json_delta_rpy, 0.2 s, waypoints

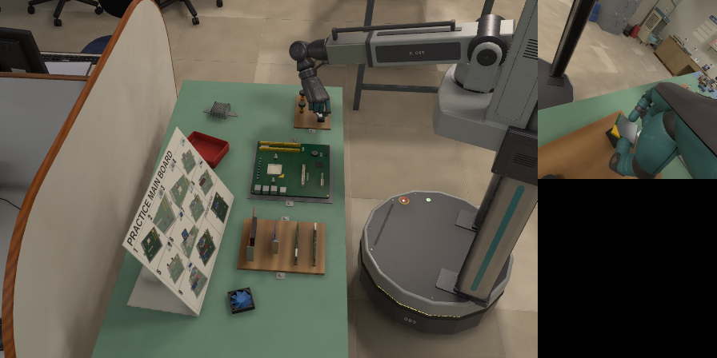R 511 141 33, -9 6 -99, -77 63 11, 9, tips 17 26 104, 17 69 105, 7 32 71, -8 28 65, -17 30 57. Base. Camera 9 1578 1228, 31 -63 -71, -90 -44 0

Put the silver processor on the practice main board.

{"arm": {"position": {"x": -0.3, "y": 1.4, "z": 2.5}, "rotation": {"roll": 0.0, "pitch": 0.0, "yaw": -0.2}, "grip": 0.00, "thumb": {"thumb_x": 0.1, "thumb_y": 6.8, "thumb_z": -2.3}, "index": {"index_x": 1.0, "index_y": -7.0, "index_z": -2.7}, "middle": {"middle_x": 0.0, "middle_y": -0.6, "middle_z": 0.6}, "ring": {"ring_x": -0.2, "ring_y": 0.1, "ring_z": -1.7}, "little": {"little_x": 0.6, "little_y": 0.6, "little_z": 1.4}}, "base": {"forward": 0.1, "left": -0.1, "turn_left": 0.0}}
